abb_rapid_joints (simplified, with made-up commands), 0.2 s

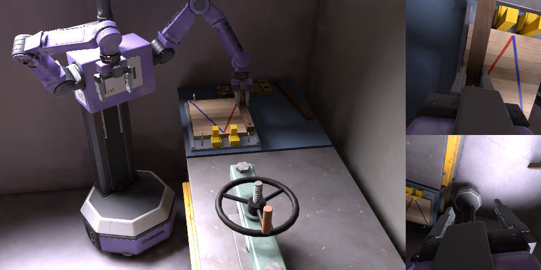R joints 152 31 55 83 3 -127 84, 470 -186 460, 0 0 -100, 0 -100 0, 94. L joints 159 26 -46 117 46 -37 -104, 365 501 115, 30 -18 -94, -51 -86 0, 33. Torso joints 645. Base. Camera 1720 -731 1197, -66 49 -57, 60 80 -1
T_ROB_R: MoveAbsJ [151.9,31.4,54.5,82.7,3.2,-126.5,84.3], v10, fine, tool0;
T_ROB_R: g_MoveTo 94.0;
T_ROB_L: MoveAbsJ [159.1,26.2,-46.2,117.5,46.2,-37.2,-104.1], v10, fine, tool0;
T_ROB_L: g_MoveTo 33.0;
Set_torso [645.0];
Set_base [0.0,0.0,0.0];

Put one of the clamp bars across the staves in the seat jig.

T_ROB_R: MoveAbsJ [151.9,31.5,54.5,82.7,3.2,-126.5,84.2], v10, fine, tool0;
T_ROB_L: MoveAbsJ [158.7,27.6,-45.8,117.4,46.1,-35.8,-105.3], v40, fine, tool0;
T_ROB_L: g_MoveTo 23.0;
